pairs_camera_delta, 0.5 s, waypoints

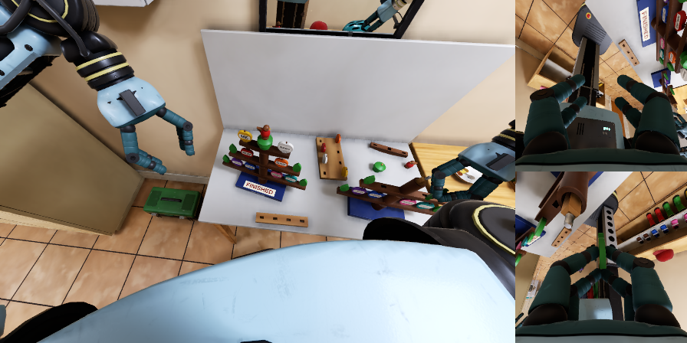R 434 53 409, -42 73 54, 62 67 -41, 1, tips 19 -8 130, 19 10 131, -19 5 129, -19 -5 130. L -165 -32 331, 29 72 63, 73 -59 34, 43, tips 19 29 131, 19 -30 131, -19 -30 131, -19 29 131. Base. Head -14 60. Camera 661, 0 -50 -87

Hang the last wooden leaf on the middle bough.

R: position x=+105 y=-11 z=+41 rotation rx=-0.6 ry=+25.2 rz=+36.1 grip=-1 thumb thumb_x=+0 thumb_y=+25 thumb_z=-15 index index_x=+0 index_y=-38 index_z=-28 middle middle_x=+0 middle_y=-33 middle_z=-25 ring ring_x=+0 ring_y=+34 ring_z=-26 | L: position x=+0 y=+0 z=+0 grip=+1 index index_x=+0 index_y=+0 index_z=+0 middle middle_x=+0 middle_y=+1 middle_z=+0 ring ring_x=+0 ring_y=+0 ring_z=+0 | base forward=+0 left=+0 turn_left=+0.0
